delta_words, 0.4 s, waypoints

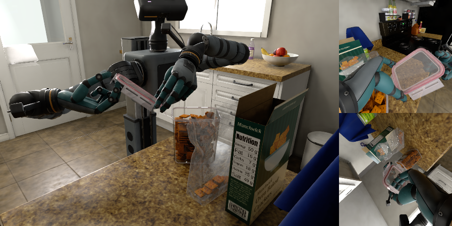R -143 143 570, 72 -66 21, 68 73 -4, 15, tips 15 32 124, 24 64 125, 6 61 125, -10 41 61, -22 40 55. L -28 200 581, -59 78 -20, -15 14 98, 96, tips 14 10 124, 23 -101 126, 6 -100 125, -11 -43 56, -22 -42 51. Camera 391, 0 37 93, 100 0 0

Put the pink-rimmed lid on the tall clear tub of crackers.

R left 3 up 3 tipaway 0 open 1t500499500i500498500m500501500r500499504l500500505 L right 0 close 14t501474504i500511502m500510500r500500500l500500500
